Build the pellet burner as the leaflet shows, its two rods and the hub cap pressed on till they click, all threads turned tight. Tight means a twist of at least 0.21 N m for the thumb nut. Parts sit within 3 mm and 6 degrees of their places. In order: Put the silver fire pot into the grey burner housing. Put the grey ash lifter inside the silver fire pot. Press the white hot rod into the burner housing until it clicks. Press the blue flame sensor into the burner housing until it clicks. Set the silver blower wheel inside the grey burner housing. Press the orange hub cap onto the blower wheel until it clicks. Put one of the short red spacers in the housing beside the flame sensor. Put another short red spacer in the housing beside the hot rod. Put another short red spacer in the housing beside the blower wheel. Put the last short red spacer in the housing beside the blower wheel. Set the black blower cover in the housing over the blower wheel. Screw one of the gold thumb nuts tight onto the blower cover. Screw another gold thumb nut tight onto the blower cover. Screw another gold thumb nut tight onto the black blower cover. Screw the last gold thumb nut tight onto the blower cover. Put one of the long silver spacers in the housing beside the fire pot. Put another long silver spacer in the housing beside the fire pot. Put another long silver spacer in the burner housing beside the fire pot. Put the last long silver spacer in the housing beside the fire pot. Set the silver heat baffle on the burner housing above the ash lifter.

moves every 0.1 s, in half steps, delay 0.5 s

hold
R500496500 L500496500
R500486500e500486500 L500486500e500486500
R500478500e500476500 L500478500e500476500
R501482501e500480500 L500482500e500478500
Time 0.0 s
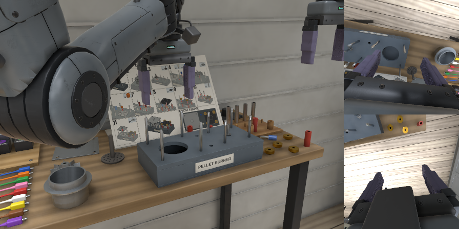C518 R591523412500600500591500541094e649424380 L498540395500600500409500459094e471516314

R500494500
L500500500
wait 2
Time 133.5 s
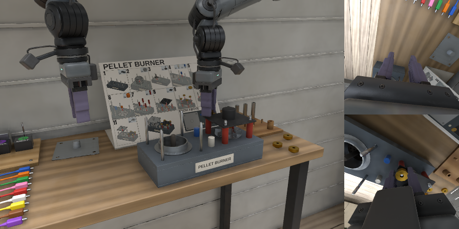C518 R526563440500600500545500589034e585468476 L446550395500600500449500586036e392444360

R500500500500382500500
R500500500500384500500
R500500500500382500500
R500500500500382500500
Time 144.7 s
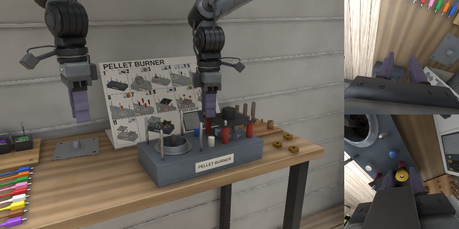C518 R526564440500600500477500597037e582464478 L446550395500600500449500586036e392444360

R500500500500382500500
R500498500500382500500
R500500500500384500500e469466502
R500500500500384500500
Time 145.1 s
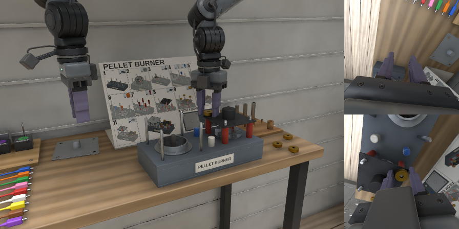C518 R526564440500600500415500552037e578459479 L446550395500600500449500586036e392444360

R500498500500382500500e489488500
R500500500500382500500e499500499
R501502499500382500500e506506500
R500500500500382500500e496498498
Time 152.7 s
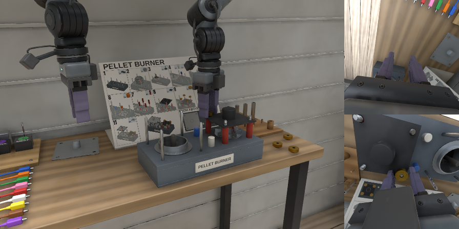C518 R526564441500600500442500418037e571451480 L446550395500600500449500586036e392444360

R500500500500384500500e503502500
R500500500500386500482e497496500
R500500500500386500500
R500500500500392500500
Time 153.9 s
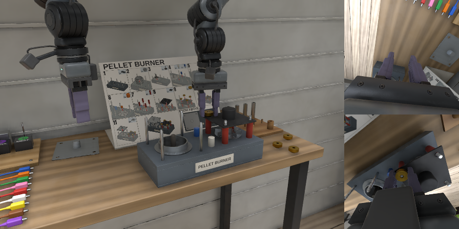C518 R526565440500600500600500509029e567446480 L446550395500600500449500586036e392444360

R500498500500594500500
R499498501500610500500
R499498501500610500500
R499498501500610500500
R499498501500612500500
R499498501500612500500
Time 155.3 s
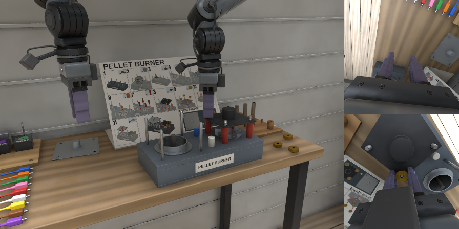C518 R526565440500600500483500402029e580461479 L446550395500600500449500586036e392444360

R499500501500612500500e503506497
R499500501500612500500e500500500
R499500501500612500500e499498501
R499500501500612500500e499498501
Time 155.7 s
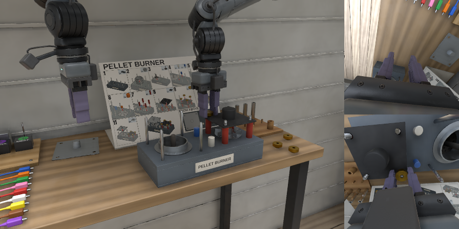C518 R526565440500600500410500457029e584468476 L446550395500600500449500586036e392444360

R499500501500610500500e500500500
R499500501500610500500e499498501
R499500501500610500500
R499500501500610500500e499498501
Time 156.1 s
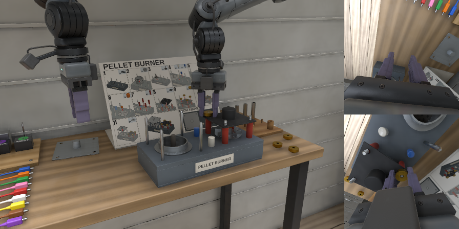C518 R526565440500600500408500539029e585470475 L446550395500600500449500586036e392444360

R499500501500612500500
R500500500500614500500e507512493
R503500500500606500500
R501500499500564500500
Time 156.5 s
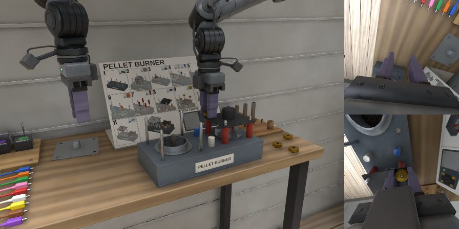C518 R526565440500600500468500595029e585469476 L446550395500600500449500586036e392444360

hold
hold
R500500500500502500500
hold
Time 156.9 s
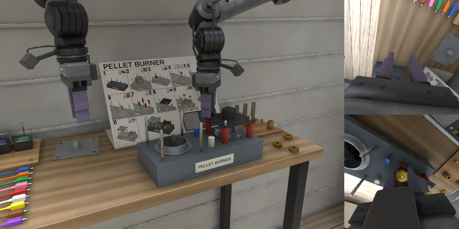C518 R526565441500600500541500591028e586471475 L446550395500600500449500586036e392444360

R500500500500510500500
R500500500500546500500
R500500500500576500500
R500500500500556500500
R500500500499522501500
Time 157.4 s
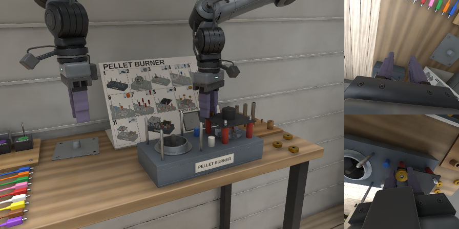C518 R526565441500600500564500576028e587473474 L446550395500600500449500586036e392444360

hold
hold
R500500500500500500515
hold
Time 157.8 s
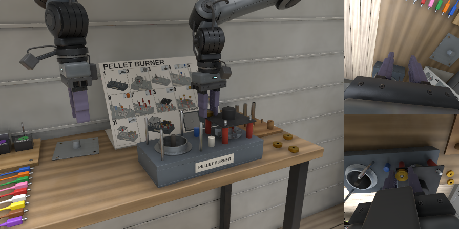C518 R526565441500600501584500554030e588475473 L446550395500600500449500586036e392444360

hold
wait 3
R500500500500494500500
R500498500500480500500e490484510
R499494499500464500500e480466519
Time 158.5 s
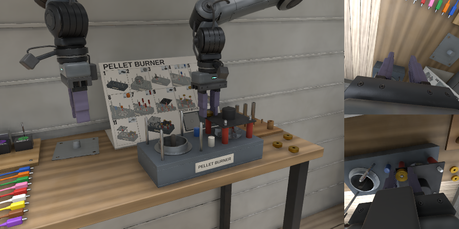C518 R526565441500600500589500546029e589475472 L446550395500600500449500586036e392444360

R499492501500452500500
R500492500500452500500e487478510
R501494499499462499500
R500484500500476500500e491478508
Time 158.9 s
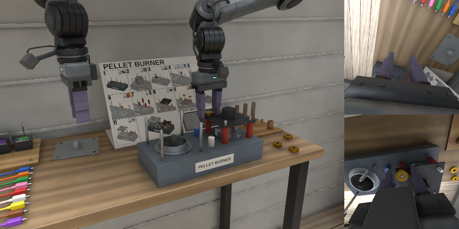C518 R526565441500600500588500547044e589475472 L446550395500600500449500586036e392444360

R500466500500488500500e488462517
R513456502500480500500e498454518
R535462502500454500500e519458515
R552476503500434500500
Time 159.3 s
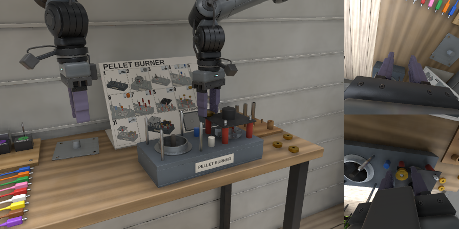C518 R526563441500600500569500573044e586469476 L446550395500600500449500586036e392444360

R557488502500426500500
R555496503500422500500
R556500504501422499500
R556502504500422500500
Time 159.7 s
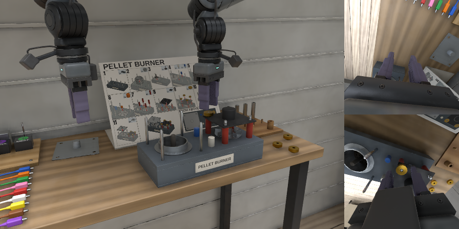C518 R527557441500600500555500583044e584462479 L446550395500600500449500586036e392444360

R557504502499422499500
R556510504501422499500
R554516504500422500500
R558522503500422500500
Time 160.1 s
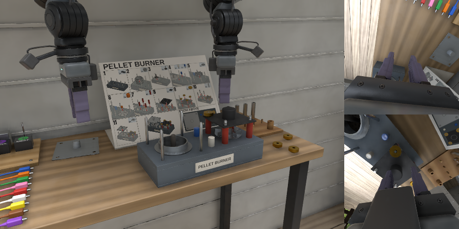C518 R539553441499600500504500600044e595456480 L446550395500600500449500586036e392444360

R558528503500422500500
R555534503500422500500
R555540503500422500500e563510471
R557544502500422500500e565516464
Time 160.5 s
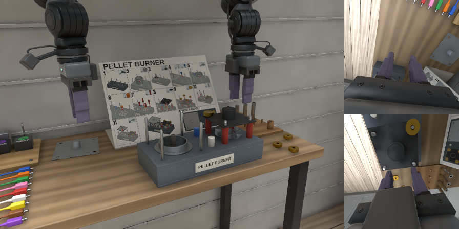C518 R551554442500600500447500585044e607454479 L446550396500600500449500586036e392444360

R558548503500420500500e562516461
R555552506500422500500e555516462
R554556504500426500500e548516463
R540554501501442501500e531518471
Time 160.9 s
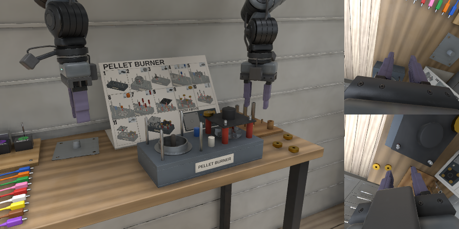C518 R564561443500600500409500541044e620453475 L446550395500600500449500586036e392444360

R520548501501470501500e507518487
R504534502e494516497
hold
R500502500500500500500
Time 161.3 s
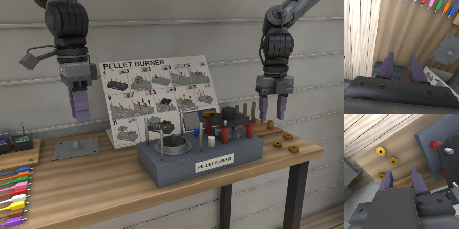C518 R576571443500600500401500483044e633457467 L446550395500600500449500586036e392444360

hold
hold
R497514500
R500530500
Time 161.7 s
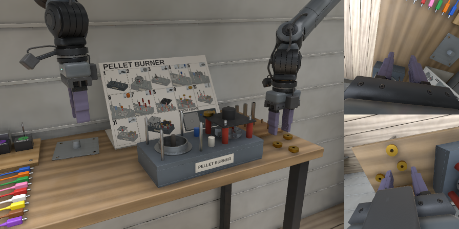C518 R582582444500600500410500457044e636461464 L446550395500600500449500586036e392444360

R499538499
R500540500
R500534500
R500524500
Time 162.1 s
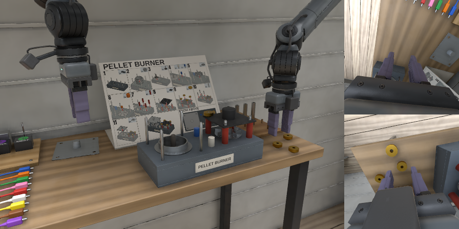C518 R582582444500600500410500457044e636461464 L446550395500600500449500586036e392444360

R500512500
hold
hold
R500500500500500500476
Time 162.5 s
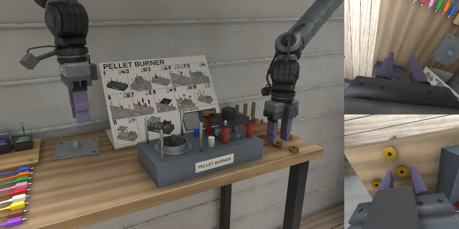C518 R582588444500600500410500457044e633465464 L446550395500600500449500586036e392444360

hold
R500502500
hold
hold
hold
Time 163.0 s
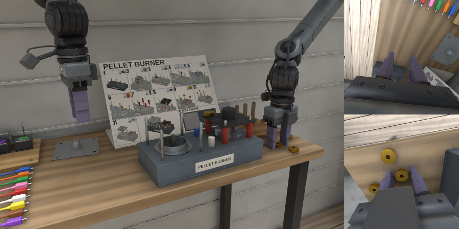C518 R582593444500600500410500457044e631467464 L446550395500600500449500586036e392444360

hold
hold
R499478499500494500500
R494458497500484500500
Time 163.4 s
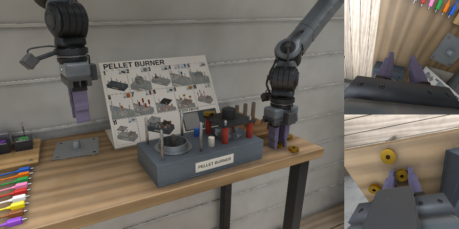C518 R582593444500600500410500457029e631467464 L446550395500600500449500586036e392444360

R487452495500460500500e511480503
R478454488500438500500e503486506
R474456486500428500500
R472456488500424500500
R473456489500424500500
R474458486499424499500e478490518
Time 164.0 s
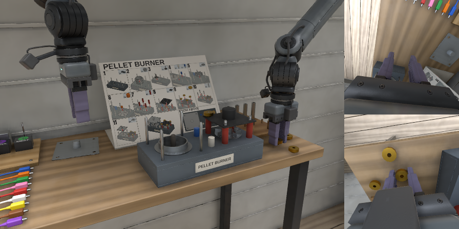C518 R581589443500600500412500452029e633465464 L446550395500600500449500586036e392444360

R474458486499424499500e481496512
R474458486500424500500
R474458486500426500500
R474456486500426500500
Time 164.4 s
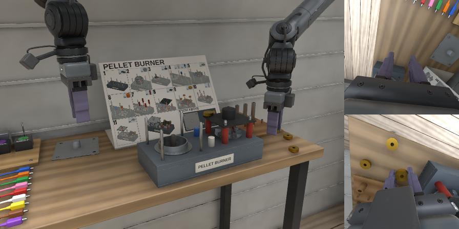C518 R576579441500600500448500415029e632462466 L446550395500600500449500586036e392444360

R472456488500424500500
R474460486500424500500
R474466486500426500500e448484524
R474474486500426500500e447486522
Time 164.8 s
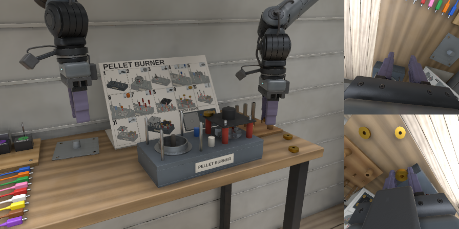C518 R570569438500600500504500400029e627459470 L446550395500600500449500586036e392444360

R472480488500424500500e447490520
R474484486500424500500e447490517
R475488488500426500500e450494511
R478496488499434499500e453498509
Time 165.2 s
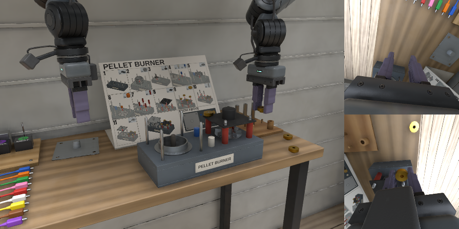C518 R564560435500600500558500419029e619456475 L446550395500600500449500586036e392444360

R485516492500458500500
R493532498500484500500
R500524500
R500506500500500500500
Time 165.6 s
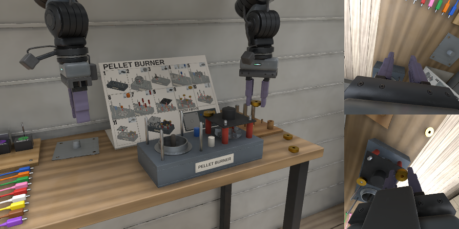C518 R558555432499600500593501464029e607454479 L446550395500600500449500586036e392444360

R500500500
hold
hold
R500504500
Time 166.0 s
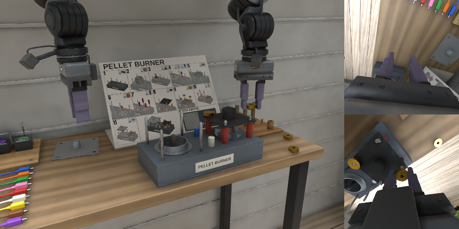C518 R555557430500600500600500497029e601455480 L446550396500600500449500586036e392444360

R500508500
R499510499
R500512500
R500512500
R500510500
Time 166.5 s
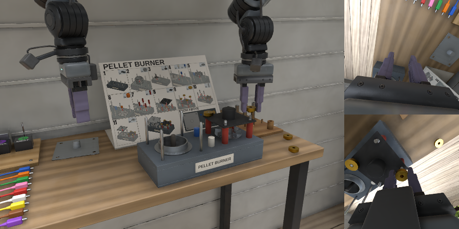C518 R555559430500600500600500497029e601456480 L446550395500600500449500586036e392444360

R500510500
R500510500
R500510500
hold
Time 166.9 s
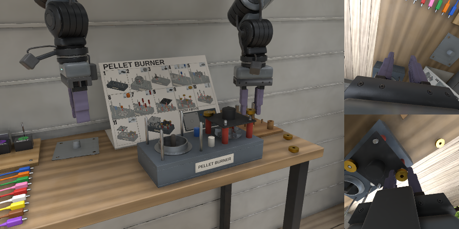C518 R555561430500600500600500497029e601458479 L446550395500600500449500586036e392444360

R500500500
hold
hold
hold
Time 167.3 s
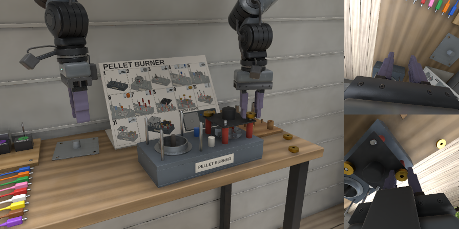C518 R555563430500600500600500497029e601459479 L446550395500600500449500586036e392444360

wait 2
R499500499500550500500
R497502500501600501500
R497502500501616501500
R497502500499618501500
R497502500499618501500
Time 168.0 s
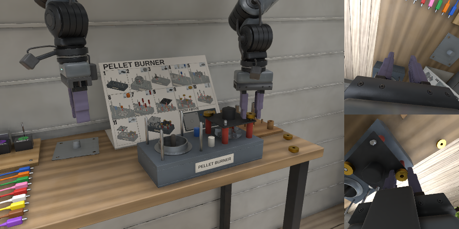C518 R555563430500600500600500497029e601459479 L446550395500600500449500586036e392444360

R497502500501618501500e514516489
R499502501500620500500
R499502501500618500500
R499502501500618500500
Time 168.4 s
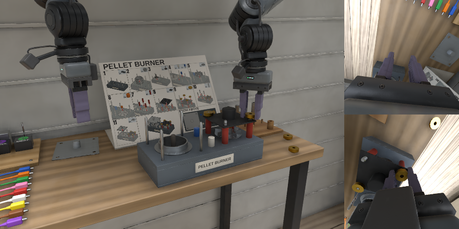C518 R555563430500600500582500442029e604462477 L446550396500600500449500586036e392444360

R499502501500618500500
R499502501500618500500e507516487
R499502501500620500500
R499502501500620500500
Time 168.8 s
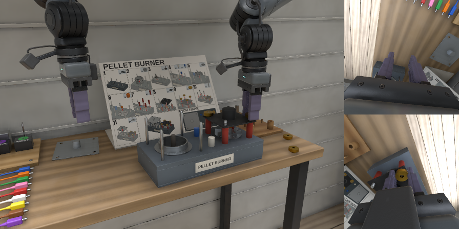C518 R555564430500600500505500400029e609466474 L446550396500600500449500586036e392444360

R499502501500618500500
R499502501500618500500e507512490
R499502501500618500500
R499502501500618500500
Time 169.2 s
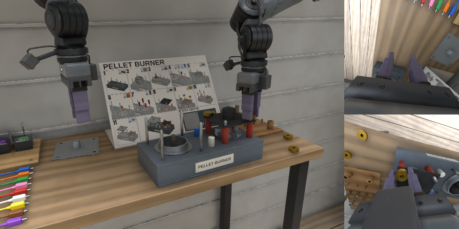C518 R555564430500600500426500433029e612470472 L446550395500600500449500586036e392444360

R499502501500618500500e500504497
R500502500500618500500e493494504
R500502500500618500500
R500502500500620500500e504508493
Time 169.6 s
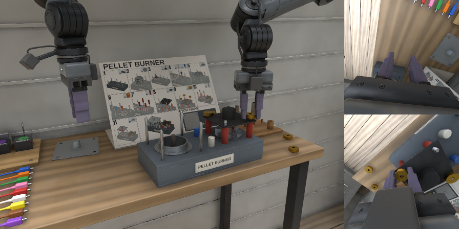C518 R555564430500600500401500517029e615473469 L446550395500600500449500586036e392444360

R500502500500618500510e497498503
R500502500500618500508
R500502500500602500500
R500502500500518500500e499498501
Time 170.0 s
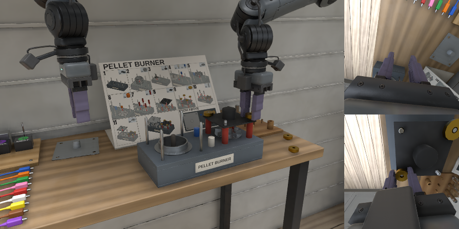C518 R555564430500600500442500581029e615474468 L446550395500600500449500586036e392444360

R499500501500428500500
R499498501500390500500
R499500499499384499500
R500500500500382500500e487482515
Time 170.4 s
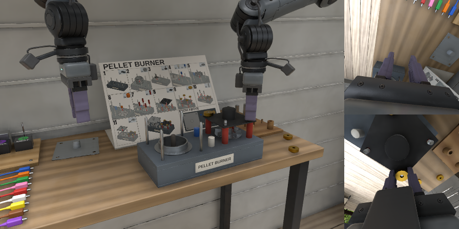C518 R555564430500600500539500592029e616475468 L446550396500600500449500586036e392444360

R500500500500380500500
R500498500500382500500
R500500500500384500500
R500500500500382500500
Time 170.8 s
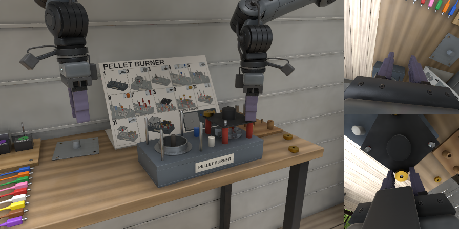C518 R555564430500600500511500599037e615474469 L446550396500600500449500586036e392444360

R500500500500382500500e483482514
R500500500500382500500
R499500501500382500500
R500500500500382500500
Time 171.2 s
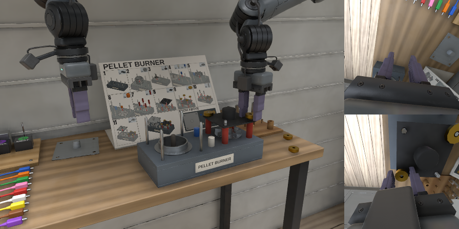C518 R555564430500600500429500571037e612470472 L446550395500600500449500586036e392444360

R500500500500382500500e481480512
R500500500500382500500
R500500500500382500500
R501500499500382500500
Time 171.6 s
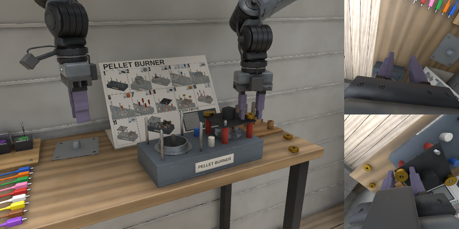C518 R555564430500600500401500488037e609467474 L446550395500600500449500586036e392444360

R500500500500382500500e476478512
R499500501500384500500e491492505
R500498500500384500500
R501500499500382500500e503502497
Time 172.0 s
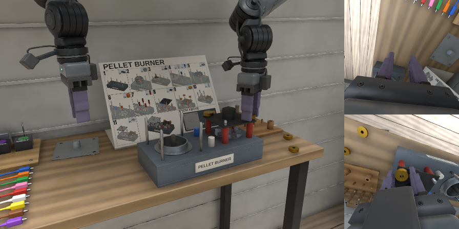C518 R555564430500600500447500415037e605463477 L446550396500600500449500586036e392444360

R499500501500382500482e501500499
R500500500500382500500
R500500500500390500500
R500500500500432500500
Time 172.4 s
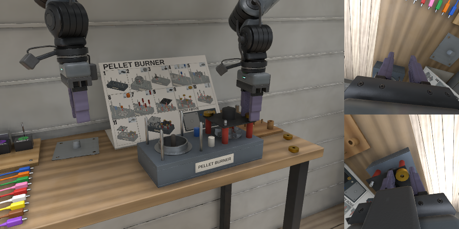C518 R554564431500600500534500406037e602460479 L446550396500600500449500586036e392444360

R500500500500476500500
hold
hold
hold
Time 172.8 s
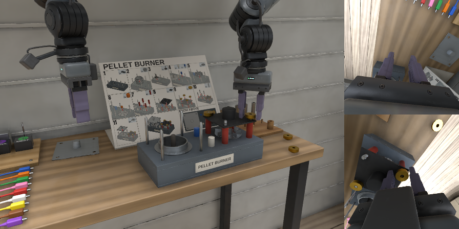C518 R555564430500600500595500467037e601459479 L446550395500600500449500586036e392444360

hold
R499500501500550500500
R499500501500600500500
R499500499500616500500
